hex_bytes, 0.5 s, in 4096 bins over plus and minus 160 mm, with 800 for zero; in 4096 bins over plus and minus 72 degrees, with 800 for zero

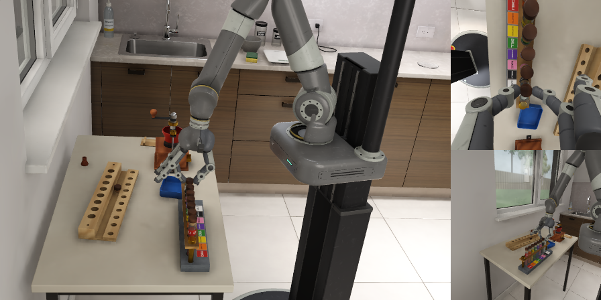R -34 894 1540, -9 99 -11, -99 -10 -10, 20, tips 0 -22 176, 30 102 174, 0 21 178, -30 102 174. Base. Camera 1059, 4 45 89, 100 -9 0

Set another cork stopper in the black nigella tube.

7FF7FD81F800800800F708007E98068007D481E8008318138007E3814800800800
